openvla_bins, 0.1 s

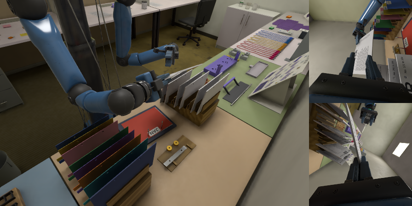R 43 -93 613, 61 -40 68, -35 -91 -22, 8. L 68 -210 814, -19 53 -83, 4 85 53, 32. Base. Camera 656, 5 -73 -68

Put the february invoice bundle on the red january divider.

127 130 125 139 123 136 0 125 137 122 119 131 124 86 128 128 128
